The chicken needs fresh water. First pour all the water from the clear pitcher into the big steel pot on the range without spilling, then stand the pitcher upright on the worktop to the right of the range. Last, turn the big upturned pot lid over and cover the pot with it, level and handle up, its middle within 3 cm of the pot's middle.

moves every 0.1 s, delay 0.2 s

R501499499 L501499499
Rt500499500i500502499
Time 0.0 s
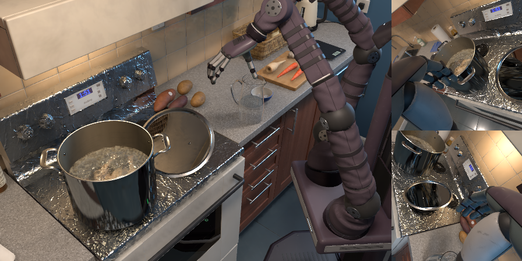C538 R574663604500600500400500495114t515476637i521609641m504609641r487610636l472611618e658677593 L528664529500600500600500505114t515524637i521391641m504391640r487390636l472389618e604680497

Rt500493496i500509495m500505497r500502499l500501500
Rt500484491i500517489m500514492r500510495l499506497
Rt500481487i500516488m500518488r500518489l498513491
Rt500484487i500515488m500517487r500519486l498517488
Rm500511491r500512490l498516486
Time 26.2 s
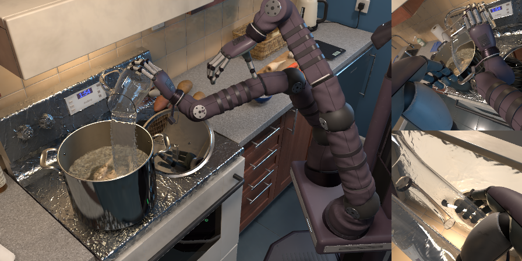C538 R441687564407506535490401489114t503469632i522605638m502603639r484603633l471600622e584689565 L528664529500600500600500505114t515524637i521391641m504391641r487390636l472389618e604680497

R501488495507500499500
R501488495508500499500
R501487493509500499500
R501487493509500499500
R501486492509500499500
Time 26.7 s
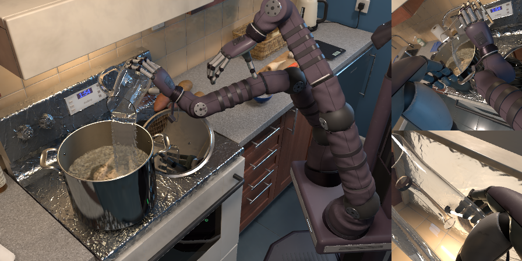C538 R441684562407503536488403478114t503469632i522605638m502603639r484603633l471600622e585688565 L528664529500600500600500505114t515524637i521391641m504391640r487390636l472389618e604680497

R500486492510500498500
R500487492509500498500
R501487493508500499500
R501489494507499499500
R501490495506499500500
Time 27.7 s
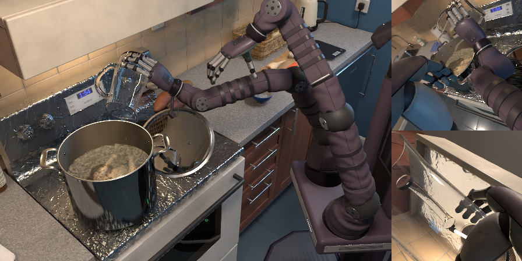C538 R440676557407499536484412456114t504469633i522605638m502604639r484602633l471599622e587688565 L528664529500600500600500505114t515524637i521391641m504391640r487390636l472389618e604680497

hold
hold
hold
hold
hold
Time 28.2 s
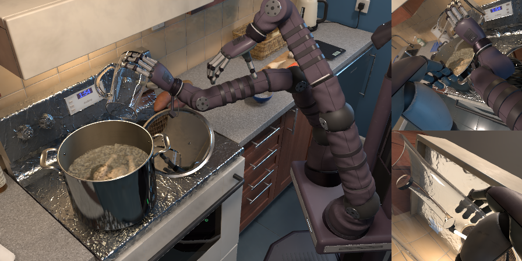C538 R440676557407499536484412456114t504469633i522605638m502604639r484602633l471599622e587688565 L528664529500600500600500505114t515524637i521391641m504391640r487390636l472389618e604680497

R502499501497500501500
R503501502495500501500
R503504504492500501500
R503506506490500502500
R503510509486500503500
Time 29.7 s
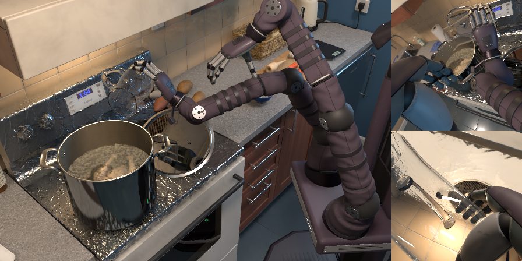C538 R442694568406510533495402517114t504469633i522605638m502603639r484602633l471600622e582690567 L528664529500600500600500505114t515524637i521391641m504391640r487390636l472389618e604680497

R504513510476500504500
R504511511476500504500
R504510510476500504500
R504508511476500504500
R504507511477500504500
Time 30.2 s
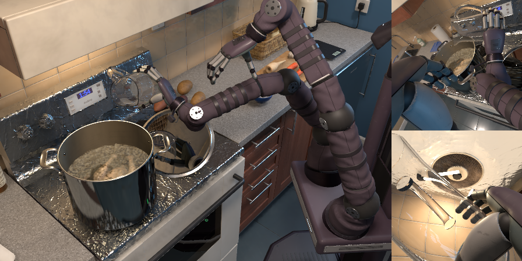C538 R443701572405515528501413550114t503469633i522605638m502604639r484602633l471600622e580692568 L528664529500600500600500505114t515524637i521391641m504391640r487390636l472389618e604680497

R508504514478500503500
R513501516479498502500
R522498519481496501500
R529495522483494501500
R538491527486493500500
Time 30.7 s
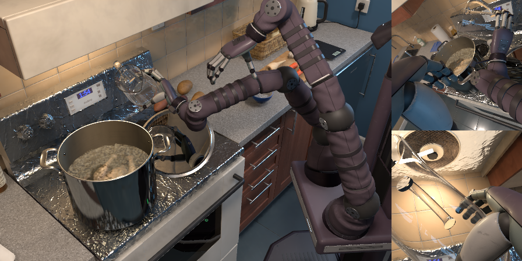C538 R447704577404518521504433575114t503469633i522605638m502604639r484602633l471600622e582689574 L528664529500600500600500505114t515524637i521391641m504391640r487390636l472389618e604680497

R544488530487491499500
R551485533489489498500
R556484535490488498500
R559483536492487498500
R559482536492487498500
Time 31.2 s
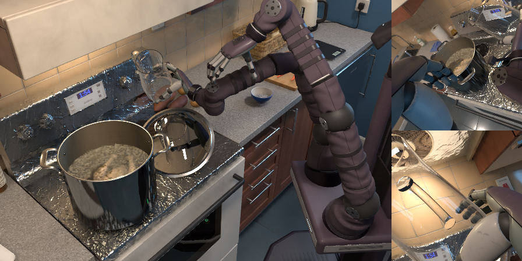C538 R463701588402521506494447585114t503470633i522605638m502604639r484603633l471600622e603678594 L528664529500600500600500505114t515524637i521391641m504391640r487390636l472389618e604680497

R559482536492487498500
R559483536492487498500
R558486536492488498500e571519554
R556491535492488498500
R553500533492489497500
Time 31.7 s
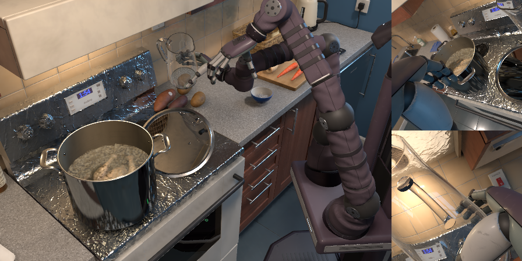C538 R488694602404523484476458588114t503470633i522605638m501604639r484603633l471600622e635680618 L528664530500600500600500505114t515524637i521391641m504391640r487390636l472389618e604680497

R550509531492489497500
R546519530493490498500
R543528528493491498500
R540538527493492498500e545534519
R538545526493493498500
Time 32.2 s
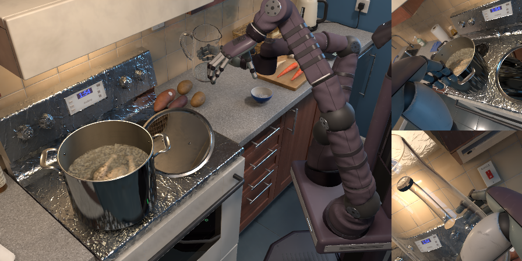C538 R510698615408523467461470587114t503470633i522605638m501604639r484603633l471600622e660693632 L528664530500600500600500505114t515524637i521391641m504391640r487390636l472389618e604680496

R537549525492493498500
R537551524492493498500
R537551524493493498500
R537552524493493498500
R536552525493494498500
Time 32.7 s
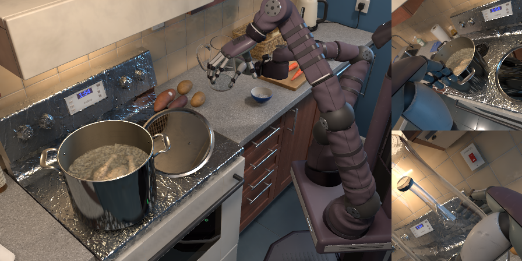C538 R526718626413521455451481585114t503470633i521605638m501604639r484603633l471600622e678709638 L528664530500600500600500505114t515524637i521391641m504391640r487390636l472389618e604680497

R535552524493494497500
R532553522494494498500
R529554519495495498500
R524553516495496498500
R519551512496497498500
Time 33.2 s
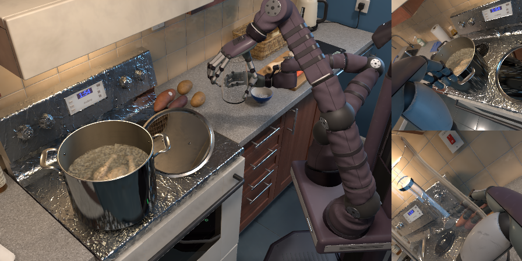C538 R542744636419517444442492581114t503470633i521605638m501604639r484603633l471600622e690721637 L528664529500600500600500505114t515524637i521391641m504391641r487390636l472389618e604680497

R513546508
R509541504499498499500
R505533502
R502525500
R501516499
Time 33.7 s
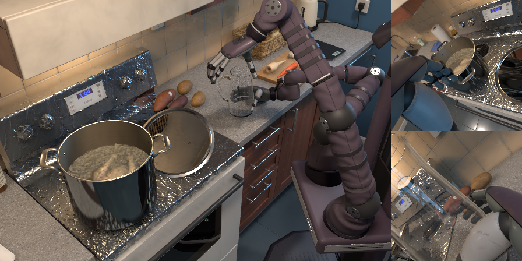C538 R548764640421516440439497579114t503470633i521605638m501604639r483603633l471600622e694734641 L528664530500600500600500505114t515524637i521391641m504391640r487390636l472389618e604680497

R501509499
R501504499
R501502499
hold
hold
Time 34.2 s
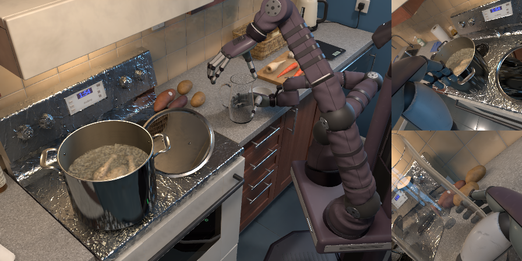C538 R548769640421516440439496579114t503470633i522605638m502604639r484603633l471600622e694739643 L528663529500600500600500505114t515524637i521391641m504391640r487390636l472389618e604680497

R500500499500500500500
hold
hold
hold
R500501499500500499500t498508503i500492501m500492500r501493500l500498501
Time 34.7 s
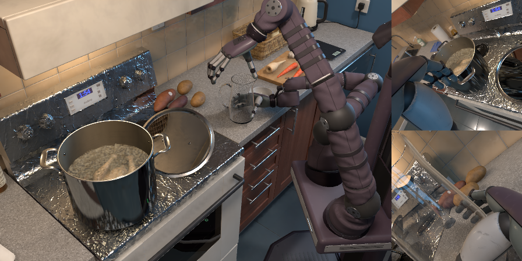C538 R548769640421516441439495579114t504470633i522605638m502604639r484603633l471600622e694740643 L528664530500600500600500505114t515524637i521391641m504391640r487390636l472389618e604680497

Rt499500500i499500500m500500501r500500501l499500500
Rt500498499i500502500m500502500r500502500l500503500
Rt499495497i500503500m500503500r500503500l500506498
R499500500t501495497i500513497m500512496r500512498l500512494
Rt510488491i499522490m501517491r502520492l499519488
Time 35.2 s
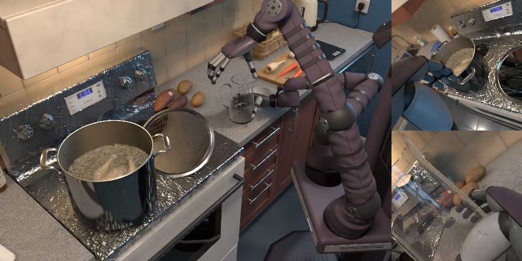C538 R548770640421517441439495579114t504464630i522608638m502607639r484606634l471604622e694740643 L528664530500600500600500505114t515524637i521391641m504391640r487390636l472389618e604680497

Rt512489490i499515493m501516492r503515493l500514491
Rt510492491i499505497m501508496r502509495l500510493
Rt502497496i499498501m501502500r501502499l500505497
Rt498499498
Rt494500499i500498500
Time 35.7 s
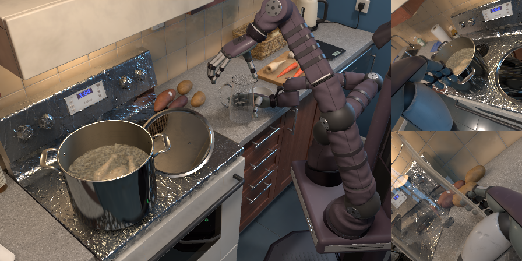C538 R548770640421517441439496579114t517451620i521627630m503625631r487625626l470624609e694739643 L528664530500600500600500505114t515524637i521391641m504391640r487390636l472389618e604680497

Rt495501500i500499500
Rt495502501
Rt500501501
Rt501502501
Rt502501501
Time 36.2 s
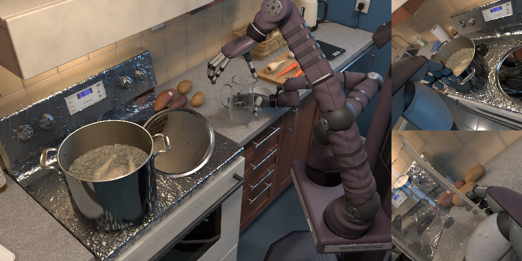C538 R548770640421517441439496579114t511453620i521625631m504625631r487626626l470624609e694739643 L528664530500600500600500505114t515524637i521391641m504391640r487390636l472389618e604680497

Rt501501501
Rt503500500
Rt503500500
Rt503500500
hold
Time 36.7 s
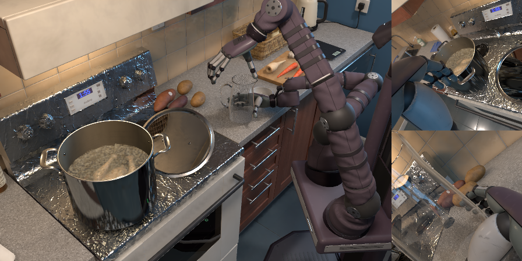C538 R548770640421517441439496579114t515454621i521625631m504625631r487626626l470624609e694739643 L528664530500600500600500505114t515524637i521391641m504391640r487390636l472389618e604680497

Rt502500501
hold
hold
Rt500500501
Rt499500501
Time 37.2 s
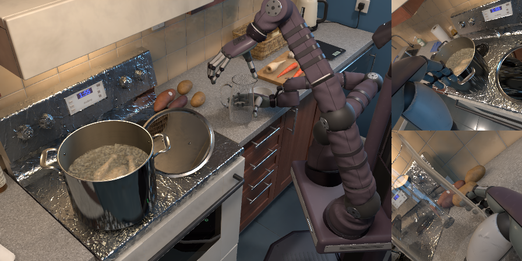C538 R548770640421517441439496579114t517454622i521625631m504625631r487626626l470624609e694740643 L528664530500600500600500505114t515524637i521391641m504391640r487390636l472389618e604680497

Rt498500501
hold
hold
Rt500500499
hold
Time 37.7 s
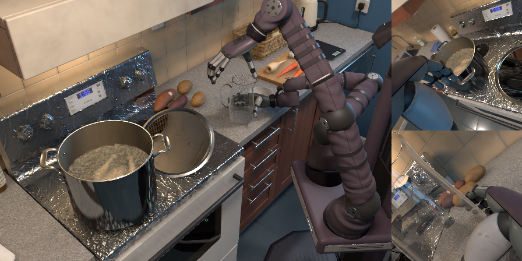C538 R548770640421516441439496579114t514454623i521625631m504625631r487626626l470624609e694740643 L528663530500600500600500505114t515524637i521391641m504391640r487390636l472389618e604680497

Rt499500500
Rt499500500
Rt501500500
Rt501500500
Rt501500500
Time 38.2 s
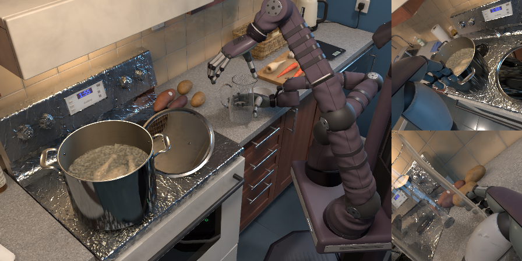C538 R548770640421517441439496579114t514454623i521625631m504625631r487626626l470624609e694739643 L528663530500600500600500505114t515524637i521391641m504391640r487390636l472389618e604680497

hold
hold
hold
hold
hold
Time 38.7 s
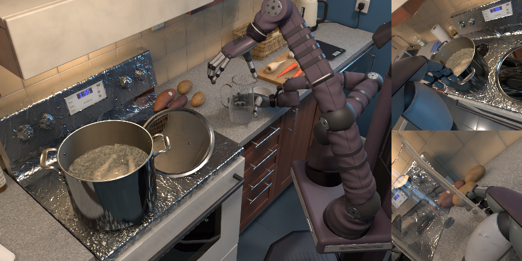C538 R548770640421517441439496579114t515454622i521625631m504625631r487626626l470624609e694739643 L528663530500600500600500505114t515524637i521391641m504391640r487390636l472389618e604680497

hold
Rt499500500
hold
hold
Rt500500499
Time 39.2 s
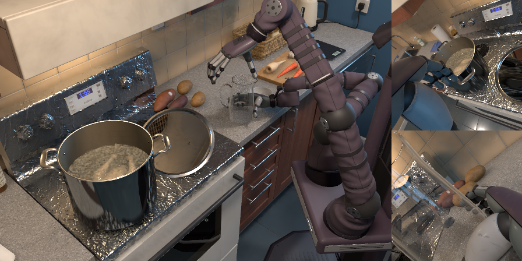C538 R548770640421517441439496579114t515454622i521625631m504625631r487626626l470624609e694739643 L528663530500600500600500505114t515524637i521391641m504391640r487390636l472389618e604680497

hold
hold
hold
hold
hold
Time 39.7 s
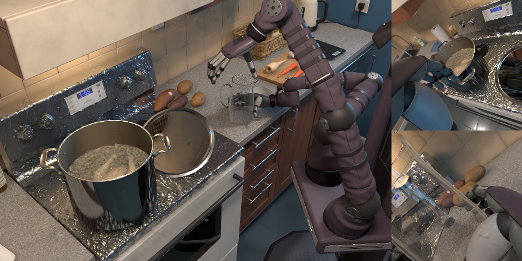C538 R548770640421517441439496579114t515454621i521625631m504625631r487626626l470624609e694739643 L528663530500600500600500505114t515524637i521391641m504391640r487390636l472389618e604680497

Rt500500501
hold
Rt500500501
R500497499
R501493500
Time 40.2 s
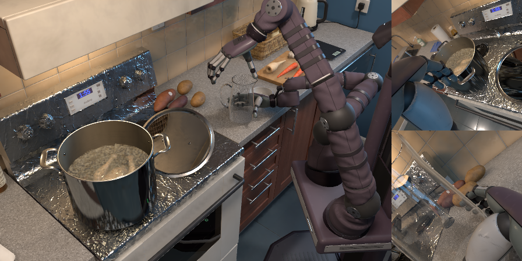C538 R548770640421517441439496579114t515454622i521625631m504625631r487626626l470624609e694739643 L528664530500600500600500505114t515524637i521391641m504391640r487390636l472389618e604680497

R502486503
R504479506t500501500
R507470509e499461482
R510460511t500503502e499452474
R512452512t500505505e498446467
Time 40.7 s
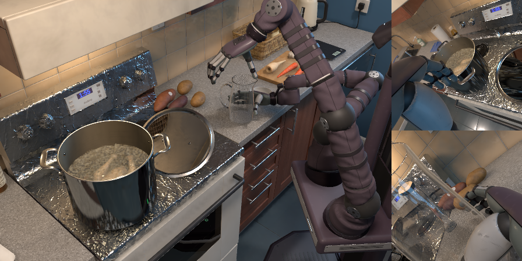C538 R549765642421517441439496579114t515454623i521625631m504625631r487626626l470624609e694732640 L528664530500600500600500505114t515524637i521391641m504391640r487390636l472389618e604680497

R513447512t500505505e497446462
R514443512e495449458
R515440512e494454455
R515442511e494461457
R514447510e494470464
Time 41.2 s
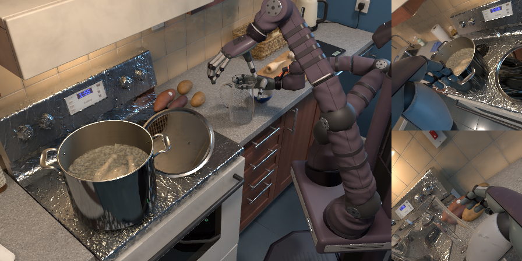C538 R554744647421517441439496580114t515460628i521625631m504625631r487625626l470624609e692709623 L528663529500600500600500505114t515524637i521391641m504391640r487390636l472389618e604680497

R512457508e495479473
R509468505
R506480503
hold
R501496500
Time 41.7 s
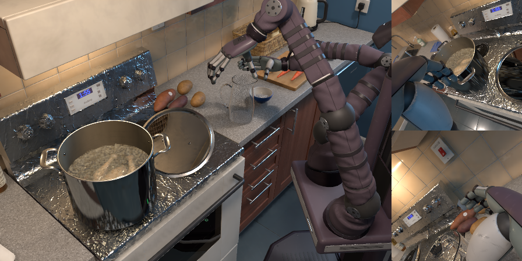C538 R559725651421517441439496579114t515460628i521625631m504625631r487625626l470624609e690699611 L528664530500600500600500505114t515524637i521391641m504391640r487390636l472389618e604680497

hold
hold
hold
hold
hold
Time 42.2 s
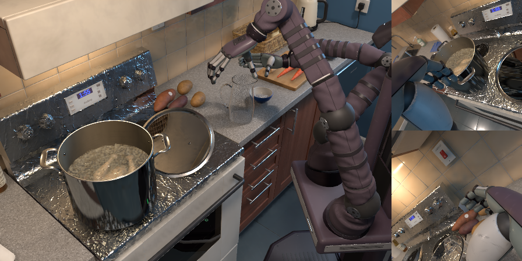C538 R560724652421517441439496579114t515460628i521625631m504625631r487625626l470624609e690699611 L528664530500600500600500505114t515524637i521391641m504391640r487390636l472389618e604680497

R500499498
hold
hold
R496498496500499499500t500509506i500488508m500487508r500488508l502487509
R491496494499499497500t500511507
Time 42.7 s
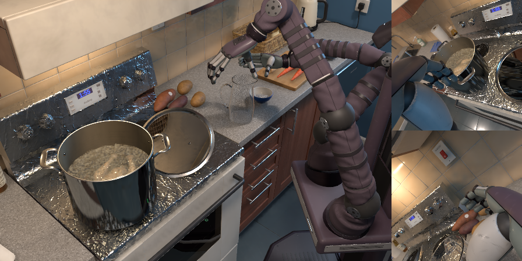C538 R560724652421517441439496579114t515460628i521625631m504625631r487625626l470624609e690699611 L528664530500600500600500505114t515524637i521391641m504391640r487390636l472389618e604680497

R483493490498497493500t501510506i500488507m500487507r500488507l501488508
R476490487497497490500t501506504i500488504m500488503r500488503l501487504
R467487483496495486500t500505503i500488502m500488501r500488502
R459485479494494484500t500509503i500489500m500488500r500489501l500489500
R453483476493493481500t500512503i500489500m500488500r500487500l500489500
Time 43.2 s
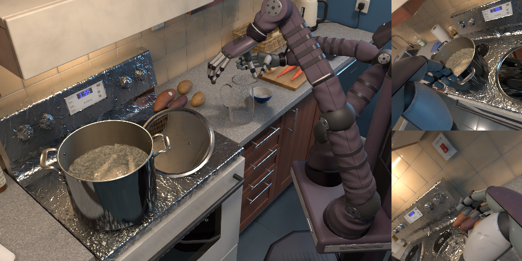C538 R554722648425522438437503577114t515473636i521607641m504606641r487607635l473603621e680690608 L528663529500600500600500505114t515524637i521391641m504391640r487390636l472389618e604680497

R449482474493493480500t500516502i500488500m500488500r500488500l500488500
R448482473493492479500t500512501i500487500m500488500r500488500l500489500
R448482474493492479500i500488500m500488500r500488500l500496500
R449482474493493480500t500478492i500495500m500495500r500495500l500497500
R450484475493494480500t500487497i500495500m500496500r500495500l500498500
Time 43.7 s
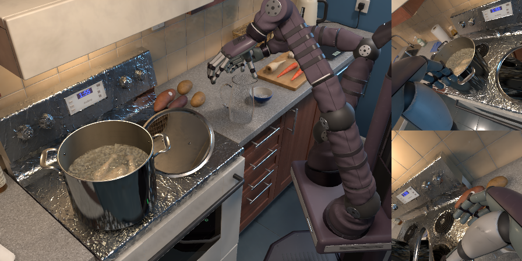C538 R532715637442535426434533567076t515493642i521585641m504584640r487585636l473585621e655679606 L528664530500600500600500505114t515524637i521391641m504391640r487390636l472389618e604680497

R454489477493495480500t500505500
R459496480492497480500t500507503
R465506483492500480500
R471514487492503480500t500508500
R476522490492505480500
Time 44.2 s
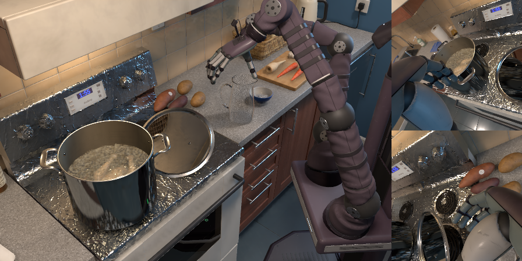C538 R513712628459541418444559558081t515484640i521580641m504580640r487581636l473583621e631678612 L528664530500600500600500505114t515524637i521391641m504391640r487390636l472389618e604680497

R481528493493507480500t500510499
R483532494493508480500t500509499
R484534495493508480500t500502500i500498500m500499500
R484535496493508479500t500515501i500491499m500495499
R485534496493508479500t500504500i500498500m500499500
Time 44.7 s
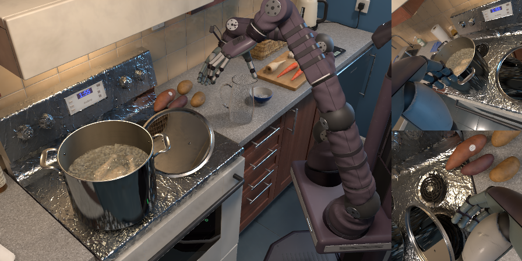C538 R504724626464543417470579554065t515500640i521579641m504580640r487581636l473583621e616681616 L528664529500600500600500505114t515524637i521391641m504391640r487390636l472389618e604680497

R485533495494508480500t500518499i500494499m500496499
R486532494494508482500t500497499i500506500m500503500
R487528493495507485500
R490523494496505488500i500506501m500503501
R493517494497503492500
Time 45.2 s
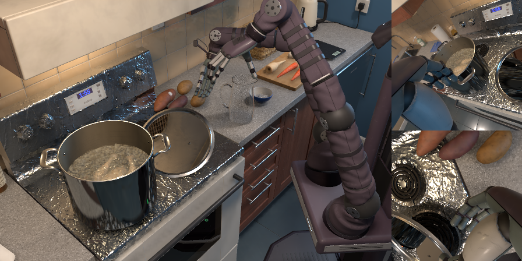C538 R497739624467544417500588547056t515507640i521578640m504579640r487581636l473583621e601686618 L528664530500600500600500505114t515524637i521391641m504391640r487390636l472389618e604680497

R496511495498502495500
R498506496
hold
hold
hold
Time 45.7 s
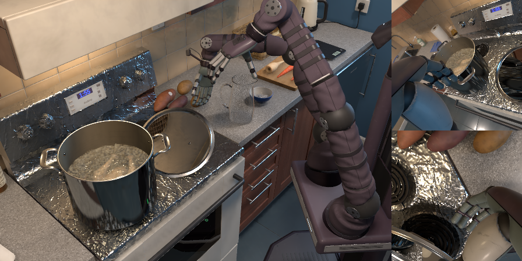C538 R495744622468544416509589544061t515504639i521580641m504580641r487581636l473583621e596689619 L528664530500600500600500505114t515524637i521391641m504391640r487390636l472389618e604680497

R500501494t500504500i500495500m500495500r500495500l500495500
R498503489
R494508480i500495500m500495500r500495500l500495500
R491512472t500502500i500495500m500495500r500495500l500495500
R489517465t500502500i500495500m500495500r500495500l500495500
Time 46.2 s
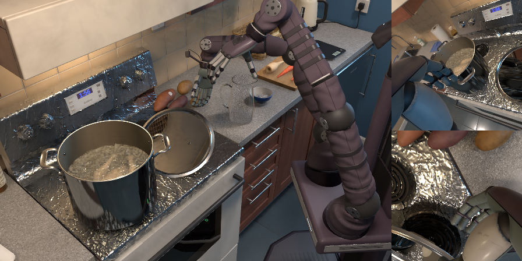C538 R494745620468544416509590544052t515508639i521575641m504575641r487576636l473578621e596689618 L528664530500600500600500505114t515524637i521391641m504391640r487390636l472389618e604680497

R488518462t499503500i500495500m500495500r500495500l500495500
R488518464t499503500i500494500m500495500r500495500l500495500
R490515469t500503500i500495500m500495500r500495500l500495500
R493511477t500504500i500494500m500495500r500495500l500495500
R496506484t500505500i500494500m500495500r500495500l500495500
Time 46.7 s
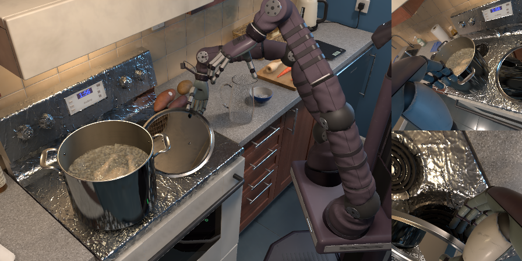C538 R488753605468544416509589544039t515512639i521566641m504566641r487567636l473570621e593689615 L528664529500600500600500505114t515524637i521391641m504391640r487390636l472389618e604680497

R498503491t500505500i500494500m500495500r500495500l500495500
Rt500505500i500494500m500495500r500495500l500495500
Rt500505500i500494500m500495500r500495500l500495500
Rt500505500i500494500m500495500r500495500l500495500
Rt500505500i500494500m500495500r500495500l500495500
